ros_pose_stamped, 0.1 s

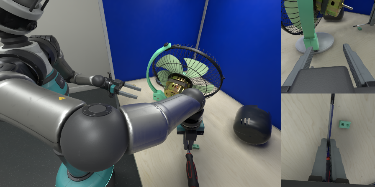R 498 -293 52, 14 -3 -99, 89 -44 14, 5. L 395 37 104, 82 -54 -20, -55 -84 0, 62. Camera 256 -515 507, 22 78 -58, 95 -30 -3
right_pose: {position: {x: 0.4983, y: -0.2931, z: 0.0517}, orientation: {x: 0.847, y: 0.526, z: 0.050, w: 0.050}}
right_gripper: {position: 0.0053}
left_pose: {position: {x: 0.3949, y: 0.0371, z: 0.1041}, orientation: {x: 0.741, y: -0.221, z: 0.607, w: 0.182}}
left_gripper: {position: 0.0623}

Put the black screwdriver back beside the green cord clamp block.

right_pose: {position: {x: 0.5444, y: -0.3055, z: 0.0495}, orientation: {x: 0.777, y: 0.624, z: 0.064, w: 0.061}}
right_gripper: {position: 0.0005}
left_pose: {position: {x: 0.3951, y: 0.0374, z: 0.1045}, orientation: {x: 0.741, y: -0.221, z: 0.607, w: 0.182}}
